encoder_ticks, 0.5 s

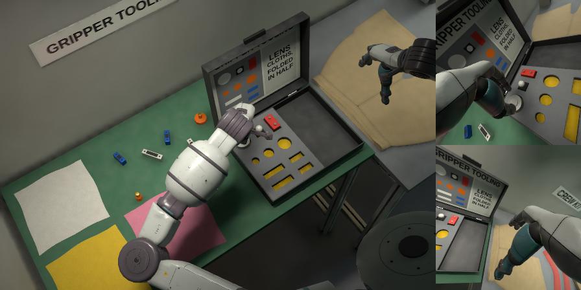R joints 144 52 -72 111 -100 97 -124, 705 -201 328, 0 0 -100, 100 0 0, 119, tips 21 -14 152, 30 130 154, 6 130 155. L joints 116 53 -65 112 70 -77 33, 765 180 118, 1 1 -100, -92 39 0, 38, tips 21 -29 153, 30 -87 154, 6 -87 154. Torso joints 284. Base. Camera -17 433 1490, 48 -10 -87, -27 -96 -4
3681,2642,1234,3312,911,3150,642,119,21,-14,152,30,130,154,6,130,155,3371,2655,1307,3319,2844,1171,2425,38,21,-29,153,30,-87,154,6,-87,154,284,0,0,2048

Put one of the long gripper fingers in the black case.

3682,2642,1234,3311,911,3150,641,119,21,-14,152,30,130,154,6,130,155,3341,2753,1342,3269,3047,1238,2075,38,21,-29,153,29,-87,154,6,-87,154,284,0,0,2048
